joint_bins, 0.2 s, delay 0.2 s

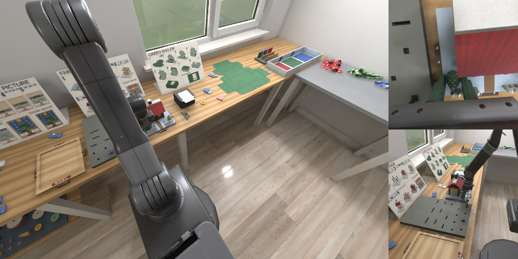R joints 3 44 106 1 22 -4, 486 -82 39, 15 0 -99, 0 -100 0, 29. Torso joints 433. Base. Camera -107 -41 706, 51 -33 -80, -54 -84 0

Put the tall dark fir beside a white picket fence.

128 127 128 128 129 128 89 128 128 128 128
